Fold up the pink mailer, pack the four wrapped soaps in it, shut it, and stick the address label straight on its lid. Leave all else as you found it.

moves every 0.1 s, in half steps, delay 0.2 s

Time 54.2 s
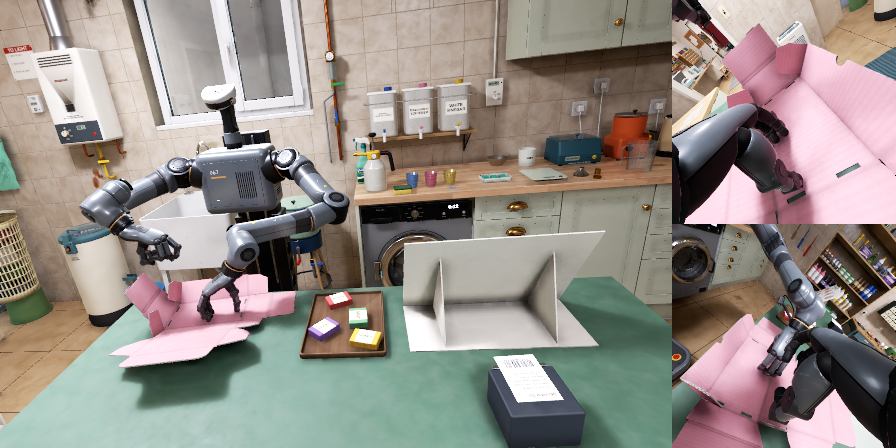C521 R363609492507600500600493497024t517519608i526574609m506544575r487540567e289581561 L400649488502600500599498511060t517492624i527415625m506415624r484414621e487598549

hold
R501502497501500502500
R496502498 L500514500 B500500501
R493502500 L496514501502502496500m500494502 B500500504
R490502500500502500500 L493514500 B500500508
R490500500 L490514500502502496500 B500500513
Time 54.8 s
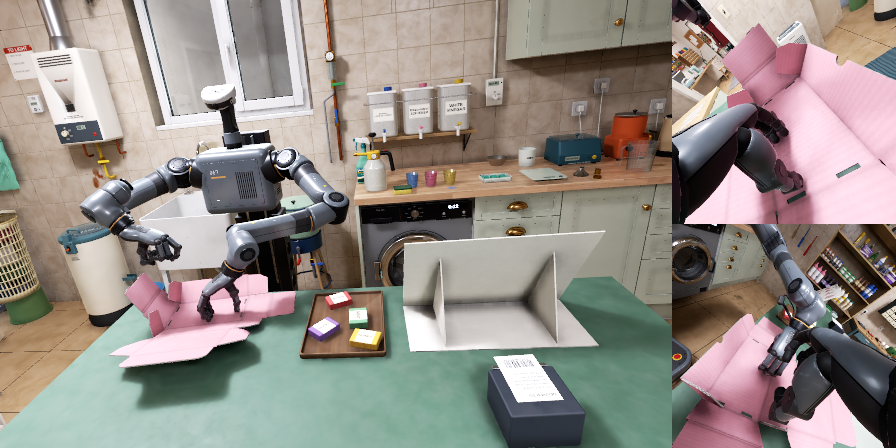C521 R363609492507600501600493497024t517519608i526574609m506544575r487540567e289581561 L400649488502600500599498511060t517492624i527415625m506415624r484414621e487598549

R488500501500504500500 L490516500502504496500 B500500517
R484502501500504500500 L486516497502504496500i500499500 B500500520
R477502501500504500500 L482516498504504495500i500498500m500500501 B500500521
R472502502500506500500 L476516497503506493500m500505501 B500500522
R468502503500508500500 L472516495501506494500m500510501 B500500521
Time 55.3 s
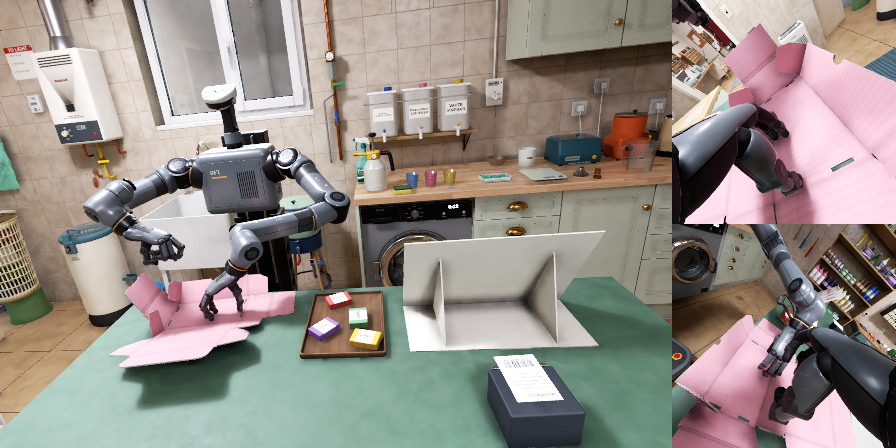C521 R366609491507600500600493499024t517519608i526574609m506544575r487540567e290581558 L403648489501600499599499513063t517492624i527417625m506406625r484414621e489599552

R466502504502506499500 L472516495501506494500m500513501 B500500519
R465502505502506499500 L475516495503506493500m500516500 B500500516
R468502503500506500500 L475516495504506495500m500517500 B500500513
R472502502501506502500 L479516498504504495500m500517500 B500500509
R478500503501506502500 L483514500503504493500m500514500 B500500505
